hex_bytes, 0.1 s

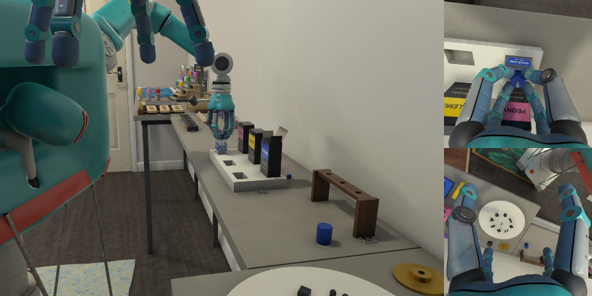R -86 -3 298, 0 100 0, 15 0 99, 126, tips 0 -73 123, 72 0 123, 0 72 123, -72 0 123. L 0 235 1068, 1 100 -2, -89 1 45, 19, tips 0 15 124, 16 0 124, 0 -17 124, -17 0 124. Base. Camera 321, 0 25 97, 100 -1 0

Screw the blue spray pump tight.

8008008008008008000008008008008008008008008008008008008008098078077FE8019A0F808007D17FA8158007F78008367FB7F08007F7800800800
